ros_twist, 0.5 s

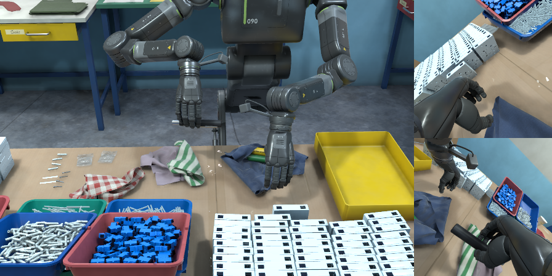R 413 -242 141, 8 1 -100, 100 -1 8, 19, tips 16 26 125, 22 60 125, 5 60 126, -12 59 122, -28 57 109. L 588 -40 59, -11 -6 -99, -99 10 11, 39, tips 15 -20 124, 21 -74 125, 4 -74 125, -12 -75 122, -27 -77 110. Base. Camera 1562 -225 808, -85 1 -53, 2 100 -1

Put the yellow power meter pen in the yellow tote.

right_twist: {linear: {x: 0.000, y: 0.000, z: 0.000}, angular: {x: 0.00, y: 0.00, z: 0.00}}
right_gripper: {position: 0.004}
right_thumb: {thumb_x: 0.000, thumb_y: 0.000, thumb_z: 0.000}
right_index: {index_x: 0.000, index_y: 0.000, index_z: 0.000}
right_middle: {middle_x: 0.000, middle_y: 0.000, middle_z: 0.000}
right_ring: {ring_x: 0.000, ring_y: 0.000, ring_z: 0.000}
right_little: {little_x: 0.000, little_y: 0.000, little_z: 0.000}
left_twist: {linear: {x: -0.092, y: 0.027, z: 0.075}, angular: {x: 0.06, y: -0.15, z: -0.06}}
left_gripper: {position: 0.040}
left_thumb: {thumb_x: 0.000, thumb_y: 0.000, thumb_z: 0.000}
left_index: {index_x: 0.000, index_y: 0.000, index_z: 0.000}
left_middle: {middle_x: 0.000, middle_y: 0.000, middle_z: 0.000}
left_ring: {ring_x: 0.000, ring_y: 0.000, ring_z: 0.000}
left_little: {little_x: 0.000, little_y: 0.000, little_z: 0.000}
cmd_vel: {linear: {x: 0.000, y: 0.000}, angular: {z: 0.000}}
